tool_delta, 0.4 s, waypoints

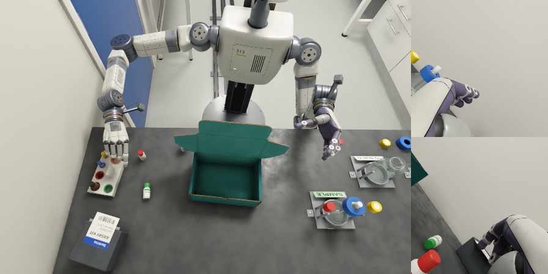R -271 741 291, 3 69 -72, 40 -67 -63, 35, tips 15 12 125, 15 81 125, 6 44 74, -10 40 66, -22 40 59. L 333 603 312, -82 -8 -57, -58 7 81, 96, tips 15 12 123, 21 -106 124, 4 -106 125, -13 -107 122, -28 -104 102. Base. Camera 1638, 1 89 46, 100 -1 0

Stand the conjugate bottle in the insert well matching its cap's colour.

R521511514495500443501t500499500i500501500m500500500l501500500 L500500500
